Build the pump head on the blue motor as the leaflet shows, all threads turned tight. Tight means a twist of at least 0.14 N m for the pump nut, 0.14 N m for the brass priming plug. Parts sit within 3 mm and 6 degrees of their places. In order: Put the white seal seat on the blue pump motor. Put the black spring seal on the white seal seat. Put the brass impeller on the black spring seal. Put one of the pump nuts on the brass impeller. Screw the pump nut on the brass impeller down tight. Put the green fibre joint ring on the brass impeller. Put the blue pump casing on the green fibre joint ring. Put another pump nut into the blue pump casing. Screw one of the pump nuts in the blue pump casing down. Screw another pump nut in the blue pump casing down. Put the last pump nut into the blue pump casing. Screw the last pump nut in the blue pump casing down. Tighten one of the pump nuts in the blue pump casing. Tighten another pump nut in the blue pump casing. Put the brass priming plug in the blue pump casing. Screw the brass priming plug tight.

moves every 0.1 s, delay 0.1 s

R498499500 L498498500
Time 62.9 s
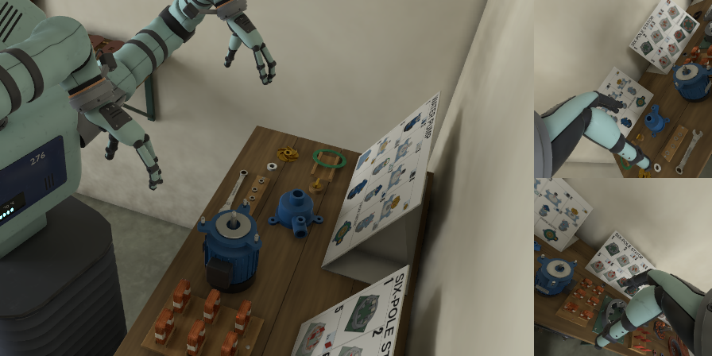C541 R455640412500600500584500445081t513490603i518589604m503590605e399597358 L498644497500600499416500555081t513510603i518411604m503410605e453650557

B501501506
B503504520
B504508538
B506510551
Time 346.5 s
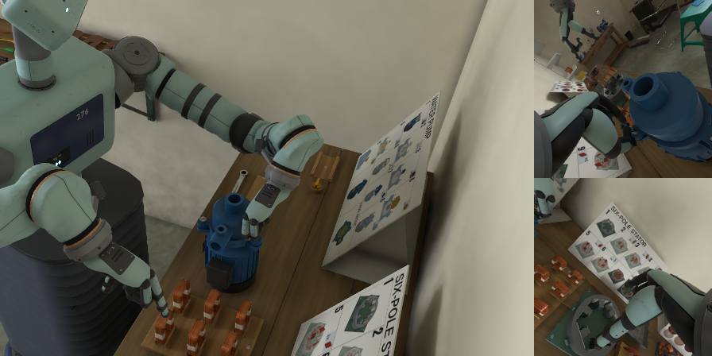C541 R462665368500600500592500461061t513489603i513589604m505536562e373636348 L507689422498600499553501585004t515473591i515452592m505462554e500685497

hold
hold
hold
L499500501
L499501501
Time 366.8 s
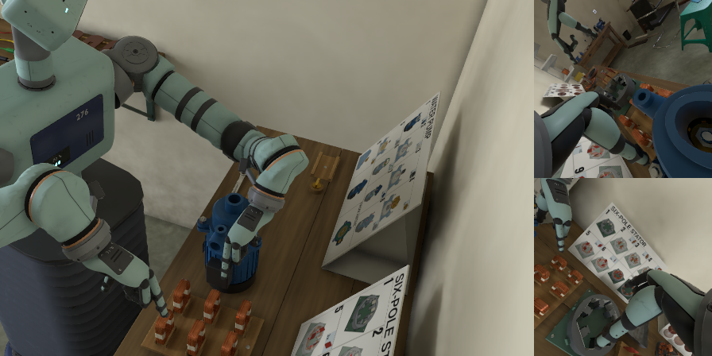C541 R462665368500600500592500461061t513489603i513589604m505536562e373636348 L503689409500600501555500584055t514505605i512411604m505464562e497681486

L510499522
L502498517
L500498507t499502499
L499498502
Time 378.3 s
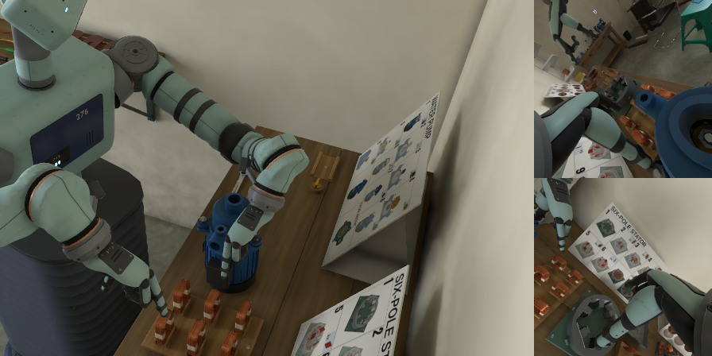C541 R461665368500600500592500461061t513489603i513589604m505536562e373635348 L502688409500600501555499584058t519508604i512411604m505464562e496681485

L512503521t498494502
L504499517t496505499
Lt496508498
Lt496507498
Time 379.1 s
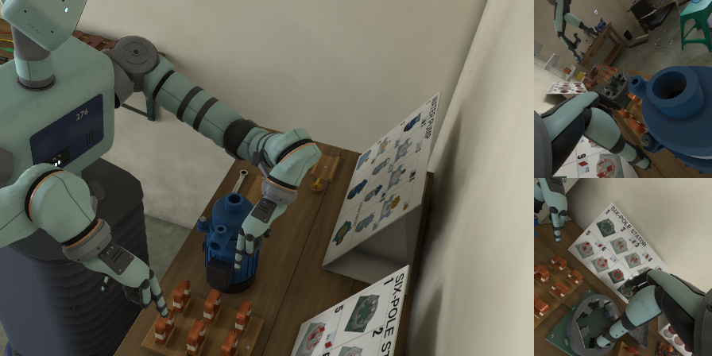C541 R462666367500600500592500461061t513489603i513589604m505536562e373636348 L505689414500600500554500584060t513510603i512411604m505464562e498683490

hold
hold
hold
hold
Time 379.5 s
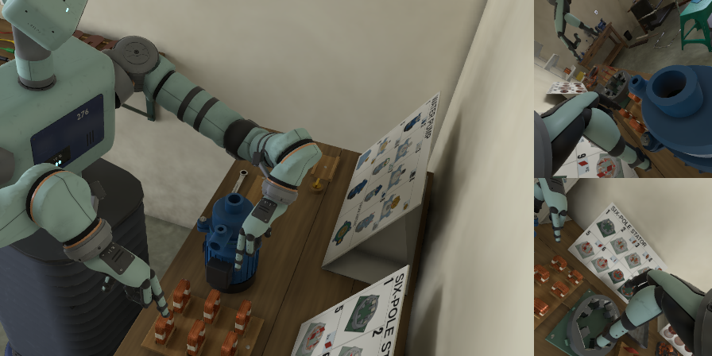C541 R462665367500600500592500461061t513489603i513589604m505536562e373636348 L505689415500600500555500584060t513511603i512411604m505464562e498683490

hold
hold
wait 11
L492498505
L486498507
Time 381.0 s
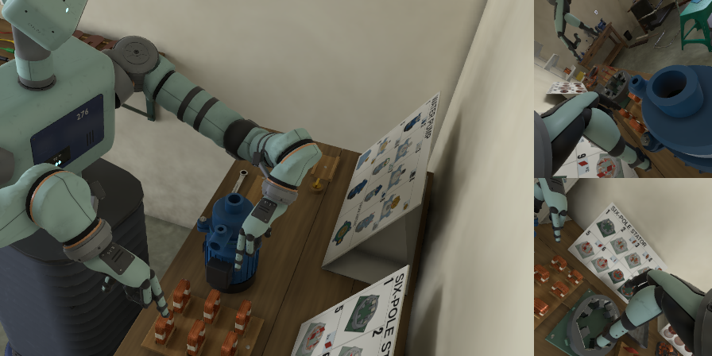C541 R462666367500600500592500461061t513489603i513589604m505536562e373636348 L504689415500600500555500584060t513511603i512411604m505464562e498684491

L489498501
L495498494
L498498492
L499499493
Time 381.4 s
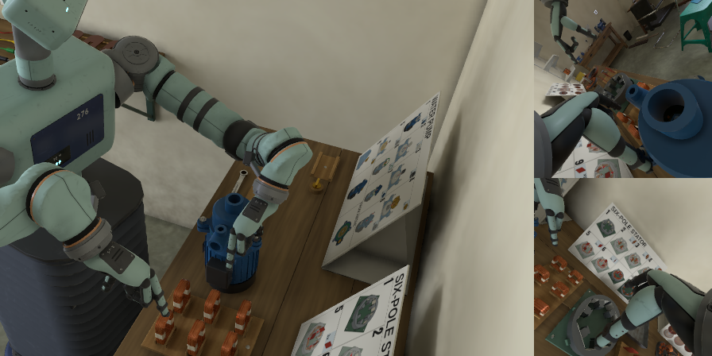C541 R462665368500600500592500461061t513489603i513589604m505536562e373636348 L501689414500600500554500584064t514515602i512411604m505464562e497684490

L497499493t498495502
L495499493t498493502
L492500496t499492503
L491500500t502491503
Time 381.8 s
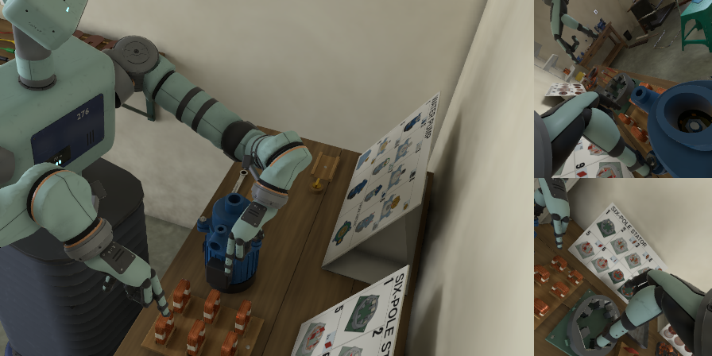C541 R462665368500600500592500461061t513489603i513589604m505536562e373636348 L500689411500600500555500584065t510515601i512411604m505464562e497683488

L490500500t504491503
L492499498t508491504
L507499495t510490504e496498491
L522499497t508496502e498493492
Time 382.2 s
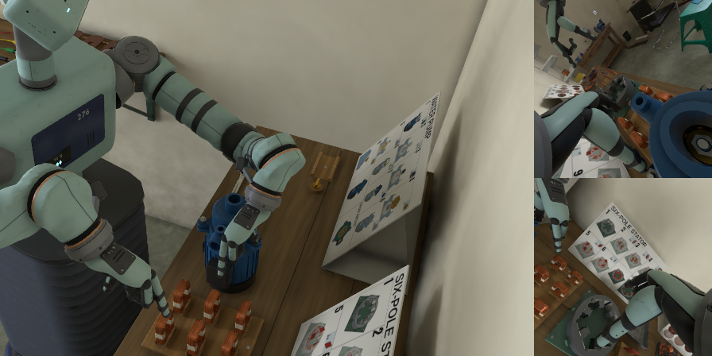C541 R462665368500600500592500461061t513489603i513589604m505536562e373636348 L500689409500600500555500584057t512507604i512411604m505464562e496683486

L514499513t501503499e504500507
L498498526t499505499e507510520
L493499518
L494499502t504505499
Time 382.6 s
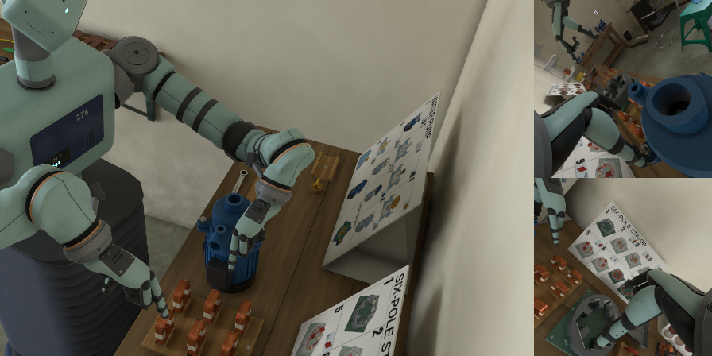C541 R462666368500600500592500461061t513489603i513589604m505536562e373636348 L502689415500600499555501584060t510510603i512411604m505464562e497685491

L496498493t504502500
L498498492t504500501
L497499493
L495499495t503494502
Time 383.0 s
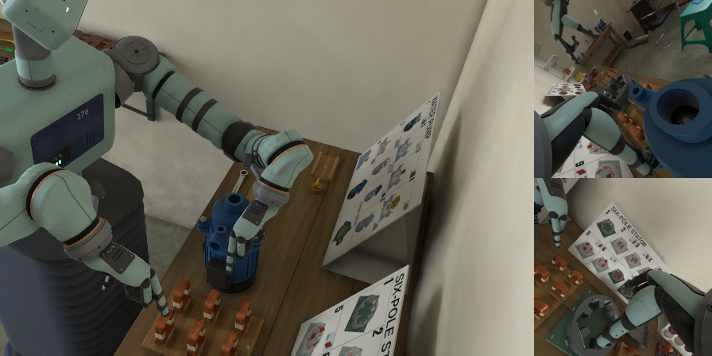C541 R462665368500600500592500461061t513489603i513589604m505536562e373636348 L501689412500600500555500584067t512517600i512411604m505464562e497684488

L493498498t503491504
L491499500
L489499498t505490505
L490499496t507485506
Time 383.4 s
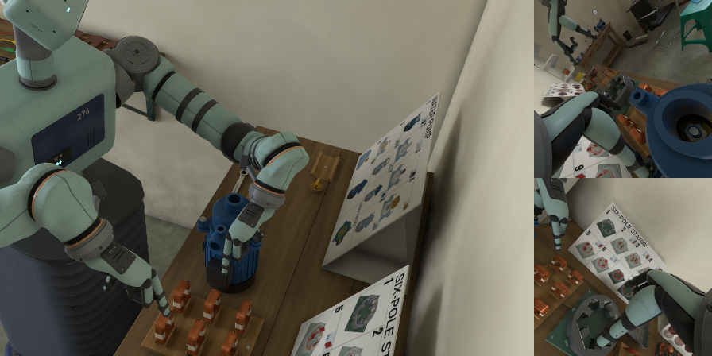C541 R463666368500600500592500461061t513489603i513589604m505536562e373636348 L499689411500600500555500584070t508520599i512411604m505464562e496684487

L505498494t510483507
L520498495t511482507
L513500511t509485504
L498499526t501499500e505513519
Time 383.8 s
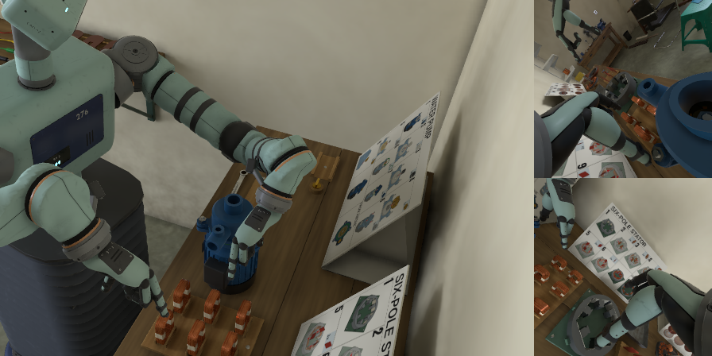C541 R462666367500600500592500461061t513489603i513589604m505536562e373635348 L503689411500600500555500584052t516502606i512411604m505464562e497682488

L493499518t497507498
L494500502t504514497
L496498494t504510497
L499498493t503506498
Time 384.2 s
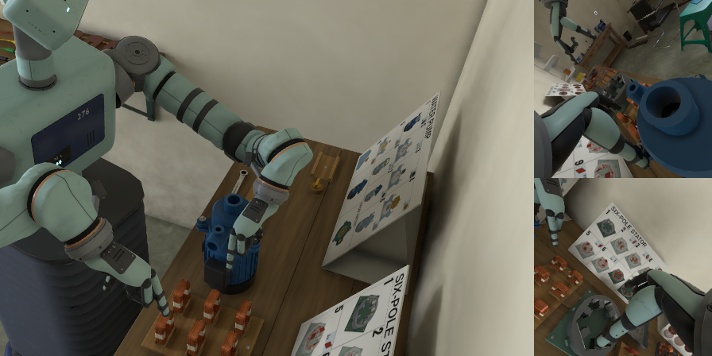C541 R462665368500600500592500461061t513489603i513589604m505536562e373635348 L501689413500600500555501584061t512511603i512411604m505464562e497684489

L498499494t503503499
L496499495t502500500
L494498498t502498501
L491498500t502496502
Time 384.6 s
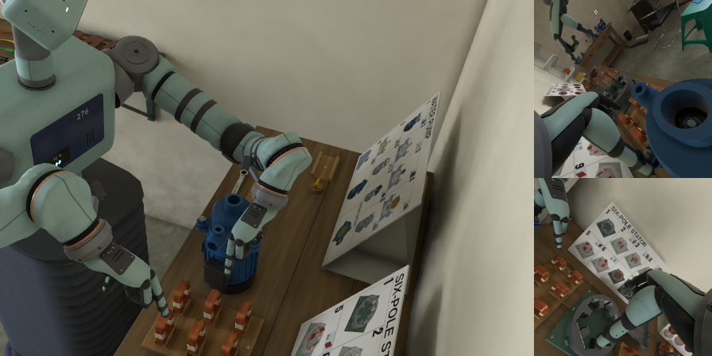C541 R462666368500600500592500461061t513489603i513589604m505536562e373635348 L500689411500600500555500584068t513518600i512411604m505464562e496684487

L488498499t503493503
L491499496t503490504
L508499494500500500500t503487505
L523499495t503484506
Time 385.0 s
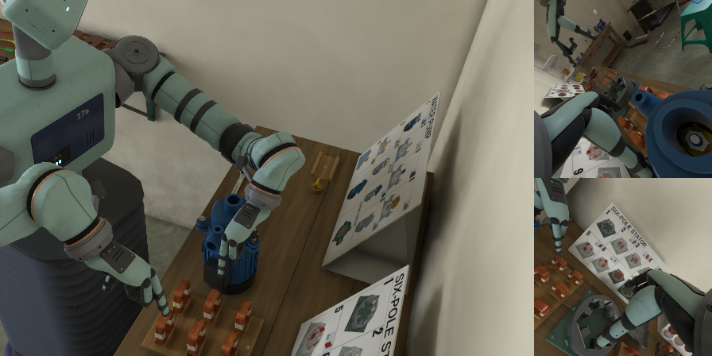C541 R462665368500600500592500461061t513489603i513589604m505536562e373635348 L500689410500600500555500584069t515519600i512411604m505464562e496683486

L520500507t500484505
L509499520t499495502
L503498518t498502500
L500498509t498505499
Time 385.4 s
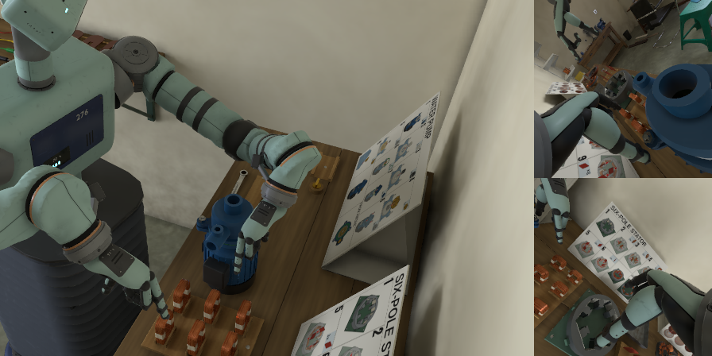C541 R462666367500600500592500461061t513489603i513589604m505536562e373635348 L505689414500600500555500584056t514507604i512411604m505464562e498683490

Lt499504499
hold
hold
hold
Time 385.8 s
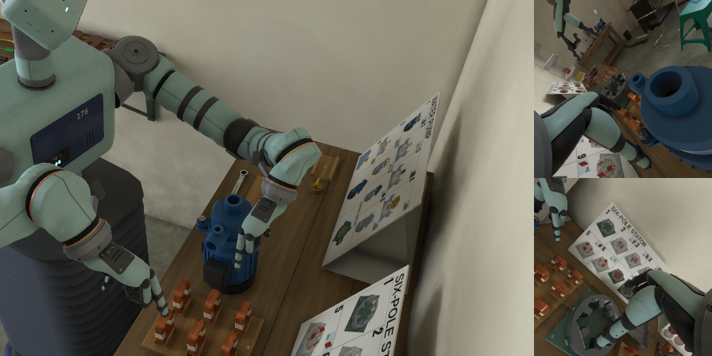C541 R462666367500600500592500461061t513489603i513589604m505536562e373635348 L505689414500600500555500584060t513510603i512411604m505464562e498683490

L491499502e497506498
L483499502
L486499498
L494499493
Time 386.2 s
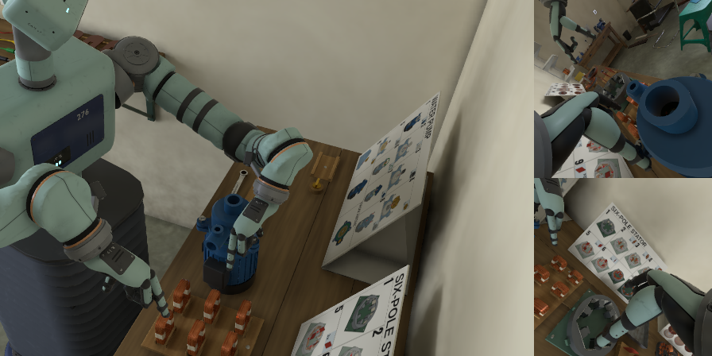C541 R462665368500600500592500461061t513489603i513589604m505536562e373636348 L500689414500600500555500584061t513511603i512411604m505464562e497685490

L499499492
L500498492t499497501
L498498492t498494502
L494499493t498492503
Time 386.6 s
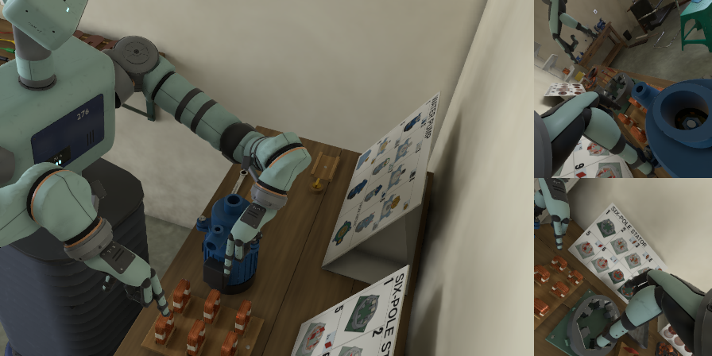C541 R462665368500600500592500461061t513489603i513589604m505536562e373636348 L500689410500600500555500584065t512515601i512411604m505464562e496683486

L491499496t500492503
L489498499t502491503
L489499500t505492503
L493499500t506496502
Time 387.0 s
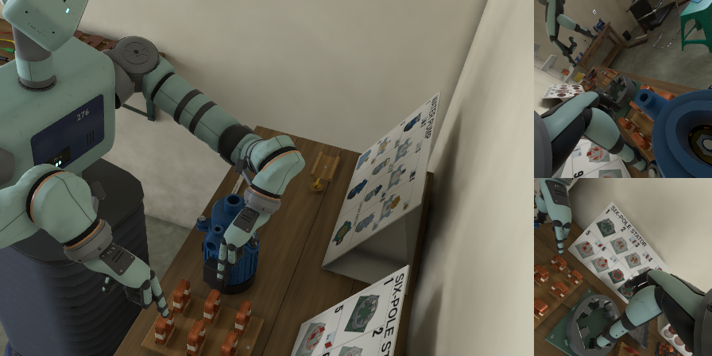C541 R462666367500600500592500461061t513489603i513589604m505536562e373636348 L496689408500600500555500584057t511507604i512411604m505464562e495684485

L510498498t502502500
L525498498t500504499
L515499512
L498499526t500503499e506513519
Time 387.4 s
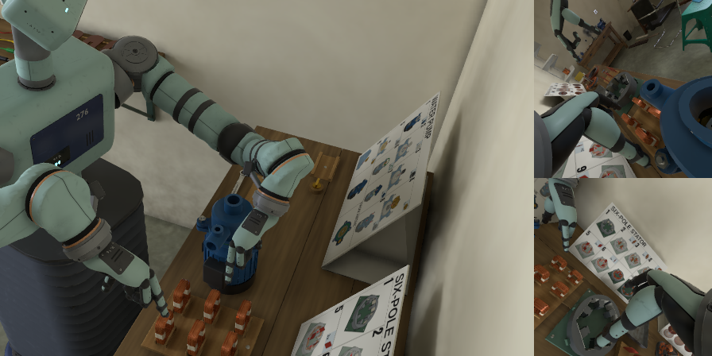C541 R462666367500600500592500461061t513489603i513589604m505536562e373636348 L502689409500600500555500584059t513509604i512411604m505464562e496682486

L493498518
L495498502
L497498493
L499499491
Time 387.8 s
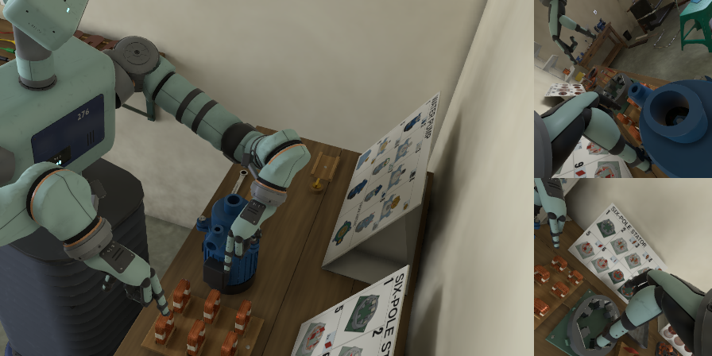C541 R462665368500600500592500461061t513489603i513589604m505536562e373636348 L500689412500600500555500584064t513514602i512411604m505464562e496684488

L498499491t500496502
L494498493t500493503
L491498497t502492503
L489499500t503491504
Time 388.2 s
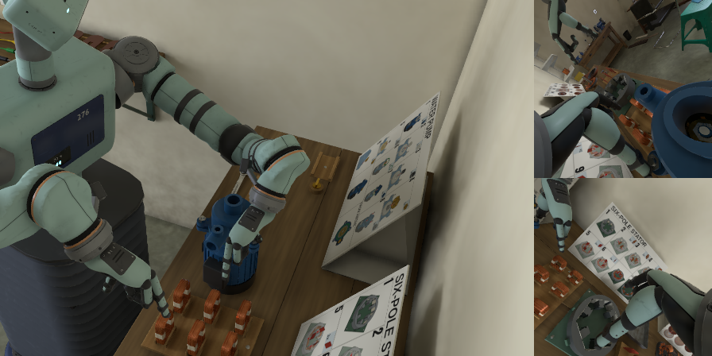C541 R462666367500600500592500461061t513489603i513589604m505536562e373636348 L499689409500600500555499584064t509514602i512411604m505464562e495683485

L489499500t505491503
L492499499t509492504
L508499497t511492504
L523498498t503500500
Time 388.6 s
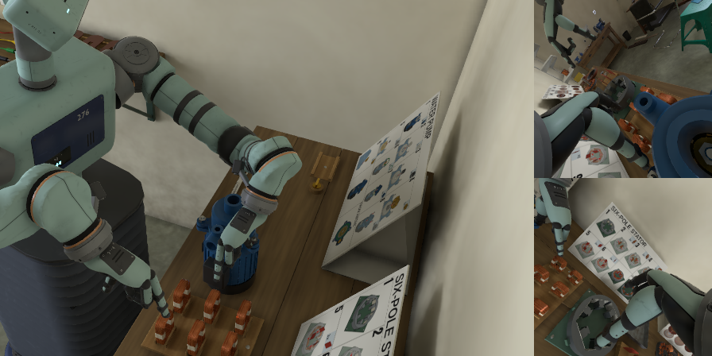C541 R462665368500600500592500461061t513489603i513589604m505536562e373636348 L498689407500600500555500584056t514506605i512411604m505464562e495683484

L515498513t499504499
L498499527
L493499518t498503499e501511511
L495498501t502502500
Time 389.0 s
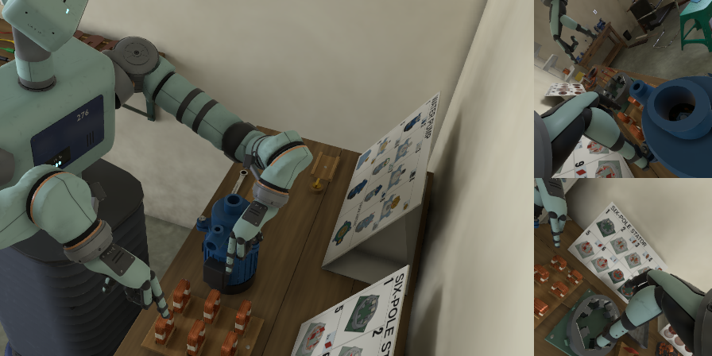C541 R462665368500600500592500461061t513489603i513589604m505536562e373636348 L501689414500600500555500584060t511510603i512411604m505464562e497685489

L497498492t502501500
L499499491
L497499492
L494499493t501494502
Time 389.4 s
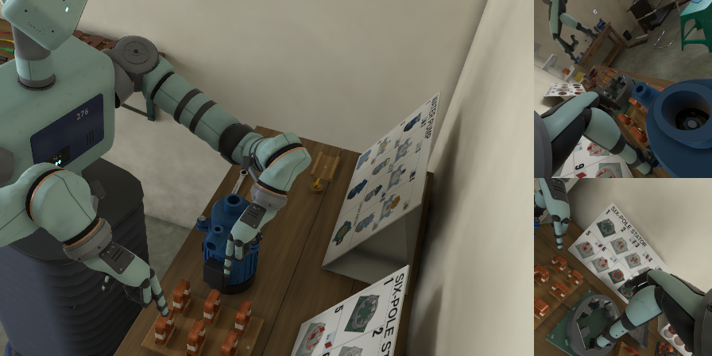C541 R462666368500600500592500461061t513489603i513589604m505536562e373636348 L500689410500600500555500584066t512516601i512411604m505464562e495684486

L491499497t502493503
L489499500t503491504
L489499500t505491503
L492499499t508491504
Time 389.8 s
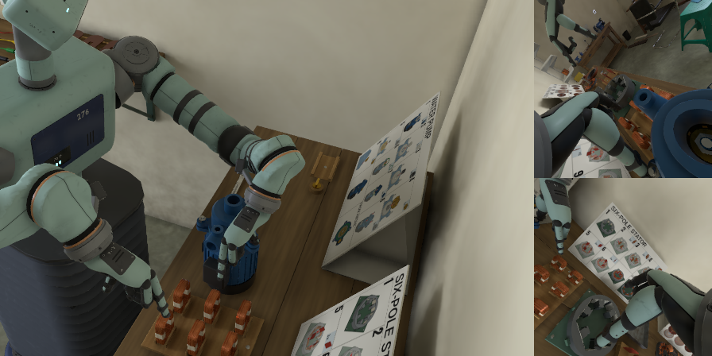C541 R462666367500600500592500461061t513489603i513589604m505536562e373635348 L497689408500600501555499583062t509512602i512411604m505464562e495684485

L510500497t508493503
L526499497t502498501
L521498510t499503499
L509498522t497505499
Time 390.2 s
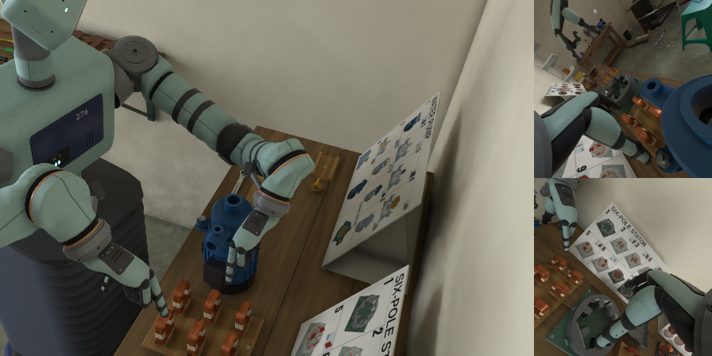C541 R462666367500600500592500461061t513489603i513589604m505536562e373636348 L503689409500600500555500584057t515507605i512411604m505464562e495682485

L502498518
hold
hold
hold
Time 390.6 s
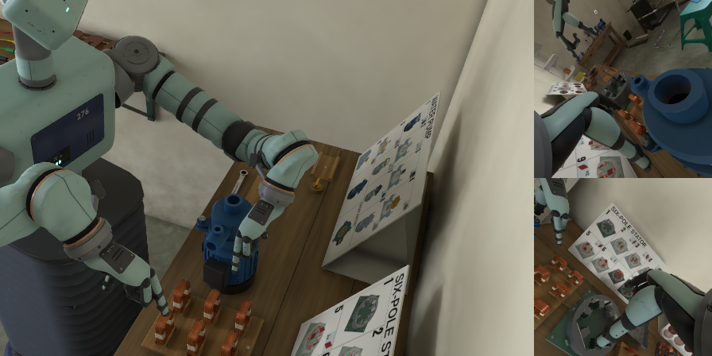C541 R462665368500600500592500461061t513489603i513589604m505536562e373635348 L504689413500600500555500584061t513511603i512411604m505464562e497683489

L500499501
hold
hold
hold
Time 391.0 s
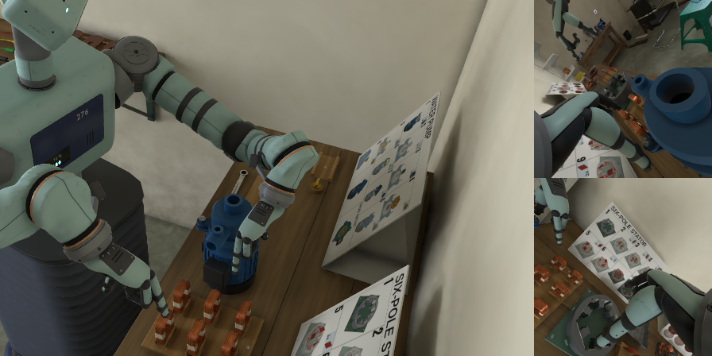C541 R462666368500600500592500461061t513489603i513589604m505536562e373636348 L504689413500600500555500584061t513511603i512411604m505464562e497683489

hold
hold
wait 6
L493498505
L487498507
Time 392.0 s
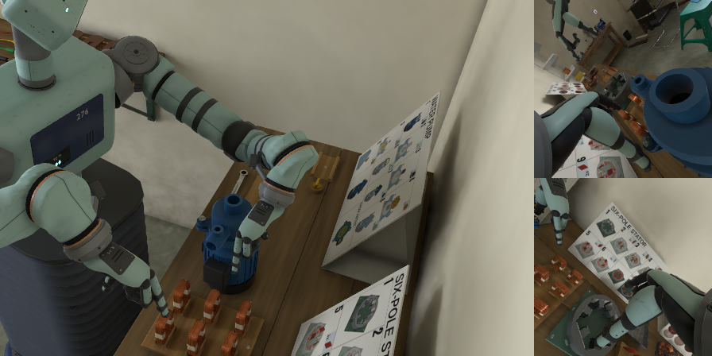C541 R462665367500600500592500461061t513489603i513589604m505536562e373636348 L504689413500600500555500584061t513511603i512411604m505464562e497684489

L490499502
L496499495e495502492
L500498492e494499489
L500498492
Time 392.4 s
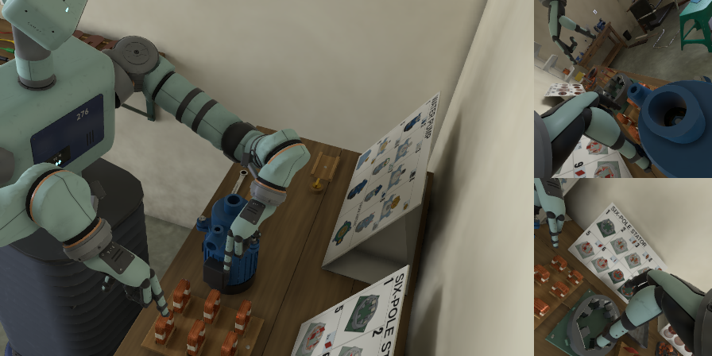C541 R462665368500600500592500461061t513489603i513589604m505536562e373636348 L500689413500600500555500584063t514513602i512411604m505464562e496685487

L497499492499500500500
L494499493
L491498497t501496502
L489499501t502495502
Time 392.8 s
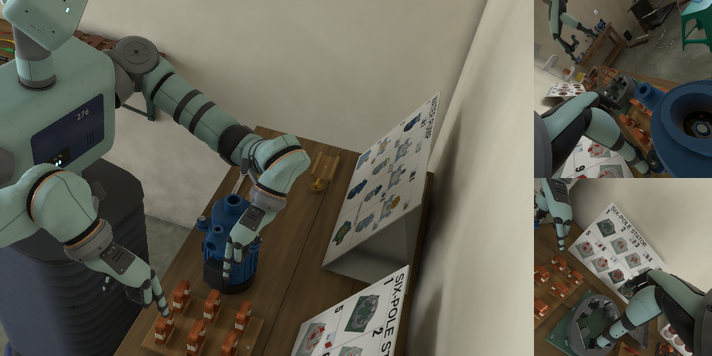C541 R462666367500600500592500461061t513489603i513589604m505536562e373636348 L499689409500600500555500584064t510514601i512411604m505464562e495684485

L490499501t504495502
L494499500t505495502
L510499497t506496501
L526499497t502499501
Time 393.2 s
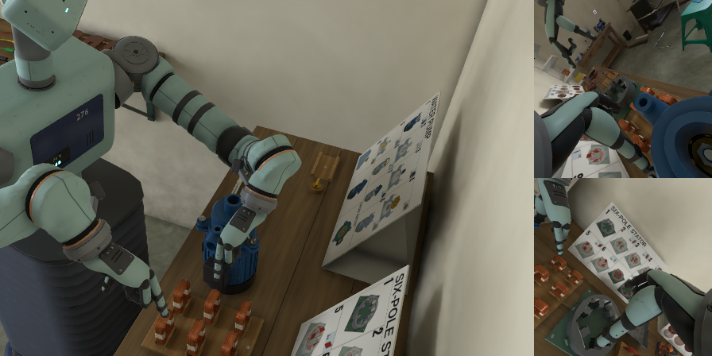C541 R462665368500600500592500461061t513489603i513589604m505536562e373636348 L497689408500600500555500584059t513509603i512411604m505464562e494684484

L521499509t500502500
L509498521t498502500
L502498518
L500498508
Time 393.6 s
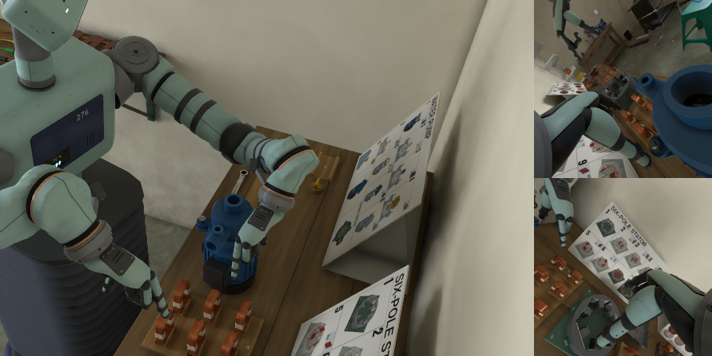C541 R462666367500600500592500461061t513489603i513589604m505536562e373636348 L504689412500600499555501584059t513510604i512411604m505464562e497684489

Lt500501500
hold
L499499501
hold
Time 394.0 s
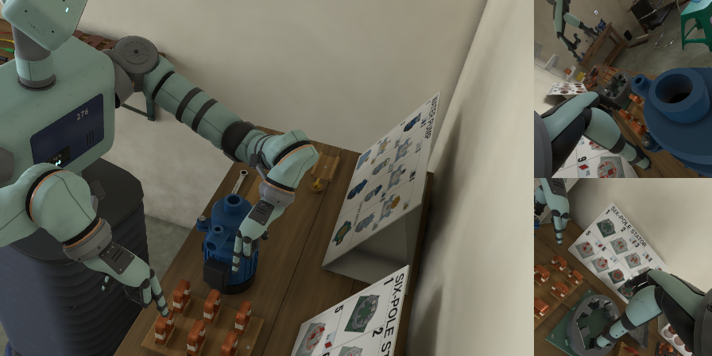C541 R462666367500600500592500461061t513489603i513589604m505536562e373636348 L504689413500600499555500584060t513510603i512411604m505464562e497684489

hold
hold
hold
hold
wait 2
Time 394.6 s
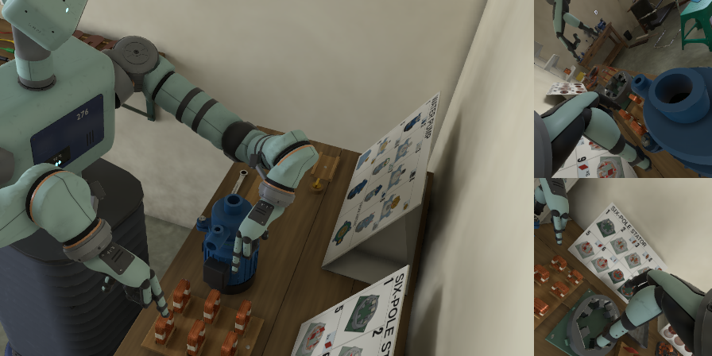C541 R462665368500600500592500461061t513489603i513589604m505536562e373636348 L504689413500600499555500584060t513511603i512411604m505464562e497684489

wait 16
L500496502
L500488502
L500480501
L499476502e502485494
L500476503
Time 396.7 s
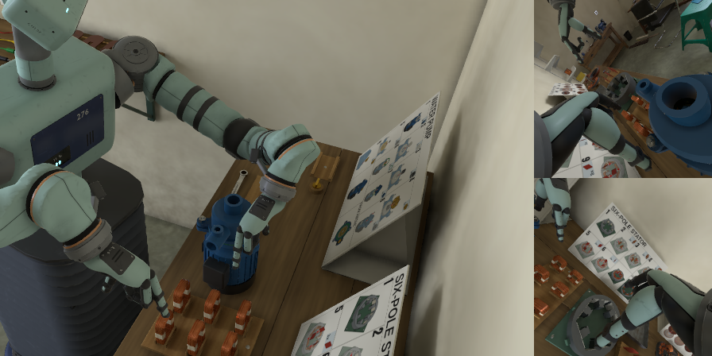C541 R462665368500600500592500461061t513489603i513589604m505536562e373636348 L504684413500600499555500584060t513511603i512411604m505464562e498679488

L500476504
L501476506
L502477510
L503479513500498500500
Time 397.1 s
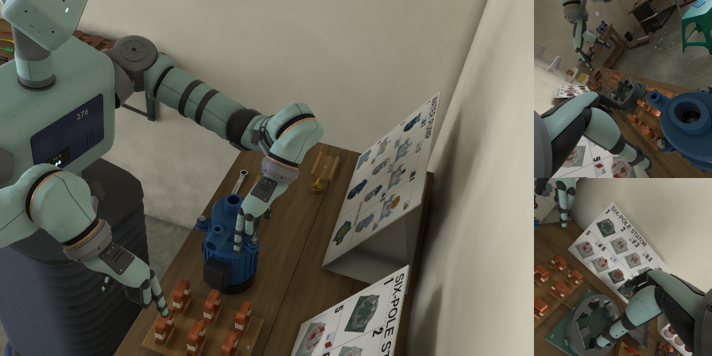C541 R462666367500600500592500461061t513489603i513589604m505536562e373636348 L505674415500600499555500584060t513511603i512411604m505464562e500672489

L504483516500492500500
L505485518500486500500
L506488520500484501500
L506492522500483501500e507503520
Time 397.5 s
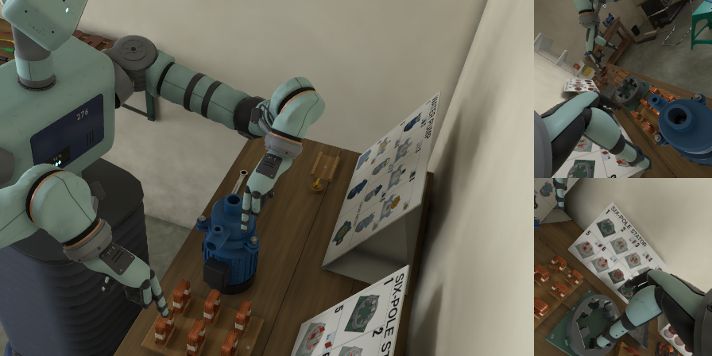C541 R462665368500600500592500461061t513489603i513589604m505536562e373636348 L507667421500600500542500591060t513511603i512411604m505464562e504669496

L506494523500483500500
L506496523500483500500
L506498523500483500500
L506499523500483500500
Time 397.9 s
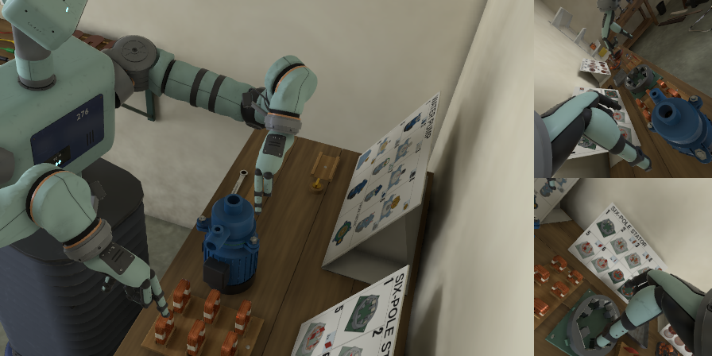C541 R462665368500600500592500461061t513489603i513589604m505536562e373636348 L509665431500600499516501599060t513511603i512411604m505464562e507671508

L507498523500483501500
L507498523500483501500e503500522
L506499522500483500500e502500521
L506499522501483500500e502496523
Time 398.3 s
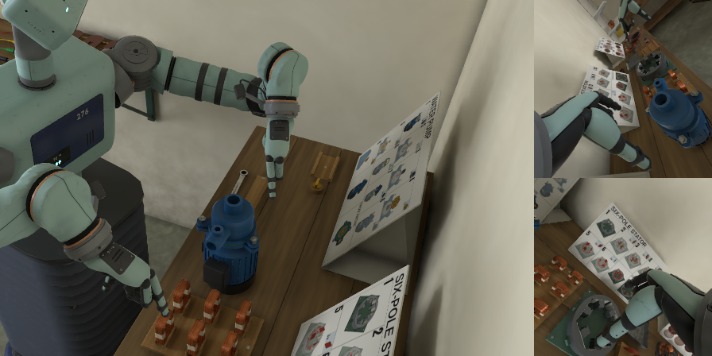C541 R462665368500600500592500461061t513489603i513589604m505536562e373636348 L513665441500600499489501599060t513511603i512411604m505464562e508671519

L506498523501483500500e501495523
L506498523500483500500
L506498523500483500500
L506498523500483500500
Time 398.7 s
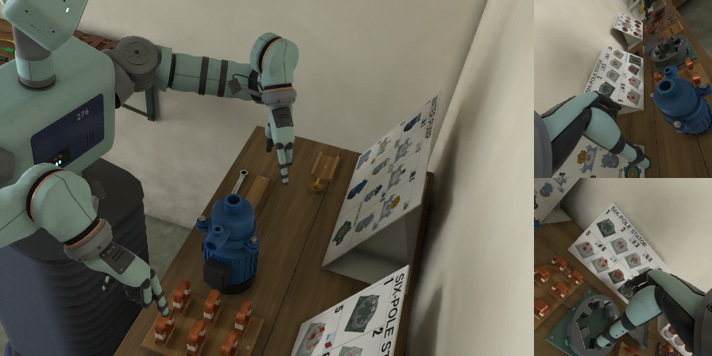C541 R462665368500600500592500461061t513489603i513589604m505536562e373636348 L515665451500600500463500593060t513511603i512411604m505464562e508668530

L506499523500483500500
L506499522500483500500
L507498522500483500500e497492518
L507498522501484501500
